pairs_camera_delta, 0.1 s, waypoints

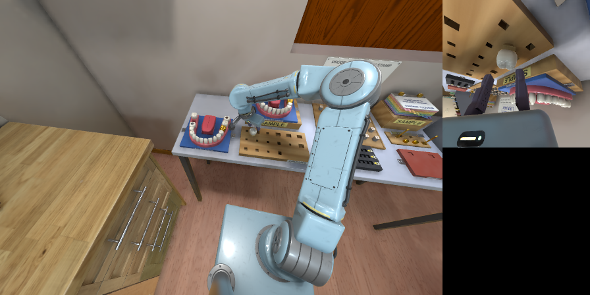R 147 -114 732, 37 43 82, -68 -49 56, 40. Base. Head 12 54. Camera 1529, 0 -58 -81

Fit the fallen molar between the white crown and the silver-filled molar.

position x=-2 y=+3 z=-2 rotation rx=-7.0 ry=-10.9 rz=-10.0 | base forward=+0 left=+0 turn_left=+0.0 | head pan=-1.1 tilt=+0.1
